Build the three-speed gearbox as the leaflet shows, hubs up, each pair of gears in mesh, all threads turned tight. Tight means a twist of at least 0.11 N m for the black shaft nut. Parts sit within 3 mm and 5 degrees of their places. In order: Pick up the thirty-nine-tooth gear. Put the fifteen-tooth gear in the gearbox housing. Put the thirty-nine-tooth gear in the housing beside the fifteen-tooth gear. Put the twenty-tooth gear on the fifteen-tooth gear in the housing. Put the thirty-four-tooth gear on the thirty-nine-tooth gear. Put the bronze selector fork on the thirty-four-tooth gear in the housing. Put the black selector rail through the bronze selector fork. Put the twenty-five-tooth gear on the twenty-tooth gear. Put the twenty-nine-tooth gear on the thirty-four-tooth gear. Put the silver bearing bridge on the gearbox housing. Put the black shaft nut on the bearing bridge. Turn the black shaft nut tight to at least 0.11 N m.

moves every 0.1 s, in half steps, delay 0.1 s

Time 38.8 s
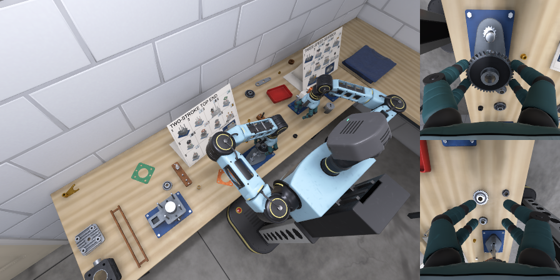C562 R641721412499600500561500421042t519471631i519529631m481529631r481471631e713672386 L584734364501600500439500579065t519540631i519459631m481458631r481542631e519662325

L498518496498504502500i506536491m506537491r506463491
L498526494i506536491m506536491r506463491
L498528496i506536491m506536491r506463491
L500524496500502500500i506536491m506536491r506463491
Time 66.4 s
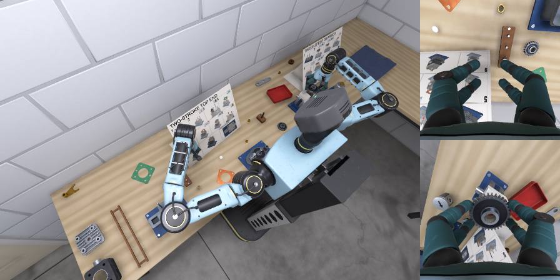C562 R661715451500600501405499531055t519465630i519536631m481536631r481464631e700670385 L483721339499600500424499435031t518524631i519477631m481476631r481524631e479671263

B500544500
B500549500
B500554499
B500559499
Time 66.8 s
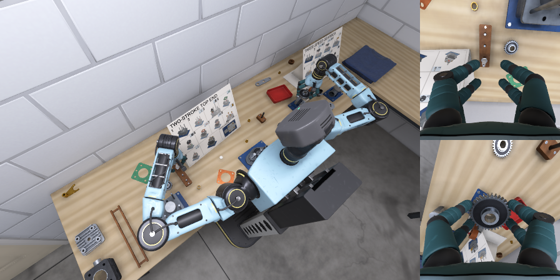C562 R644715438500600501405500531055t519465630i519536631m481536631r481464631e683670372 L466721326499600500424499435031t518524631i519477631m481476631r481524631e462670250

B500563500
B500566500
B500569500
B500570500
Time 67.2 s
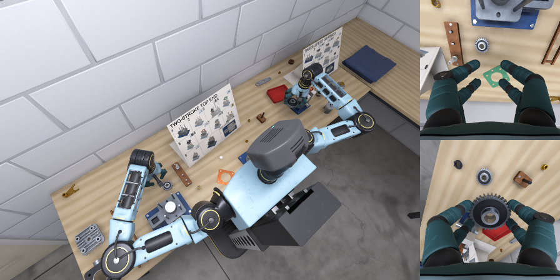C562 R621715420500600502405500531055t519465630i519536631m481536631r481464631e661670355 L443721309500600500424499435031t518524631i519477631m481476631r481524631e439670233

B500571500
B500570499
B500569499
B500567500
